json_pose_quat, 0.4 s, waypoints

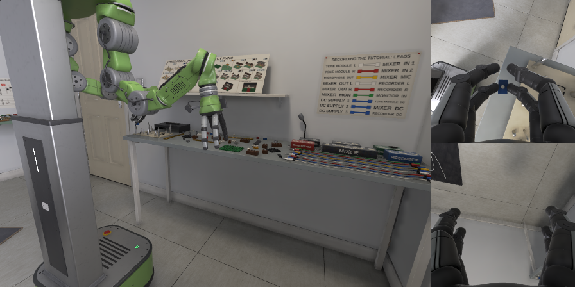R 64 -649 952, -1 -20 -98, 98 21 -5, 126, tips 18 -74 147, 18 74 147, -18 74 147, -18 -74 147. L 517 219 901, -20 55 -81, 94 33 -2, 10, tips 18 13 146, 18 -13 147, -18 -14 147, -18 14 147. Base. Camera -529 -930 1107, 87 42 -24, 44 -90 2
{"right": {"position": [0.064, -0.649, 0.952], "rotation": [0.062, 0.623, 0.775, -0.082], "gripper": 0.126, "thumb": [0.018, -0.074, 0.147], "index": [0.018, 0.074, 0.147], "middle": [-0.018, 0.074, 0.147], "ring": [-0.018, -0.074, 0.147]}, "left": {"position": [0.517, 0.219, 0.901], "rotation": [0.255, -0.554, -0.773, -0.172], "gripper": 0.010, "thumb": [0.018, 0.013, 0.146], "index": [0.018, -0.013, 0.147], "middle": [-0.018, -0.014, 0.147], "ring": [-0.018, 0.014, 0.147]}, "base": [0.000, 0.000, 0.000]}

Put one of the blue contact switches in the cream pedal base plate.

{"right": {"rotation": [0.061, 0.623, 0.775, -0.082]}, "left": {"position": [0.563, 0.212, 0.888], "rotation": [0.225, -0.729, -0.600, -0.240], "thumb": [0.018, 0.013, 0.147], "middle": [-0.018, -0.002, 0.144], "ring": [-0.018, 0.002, 0.143]}}
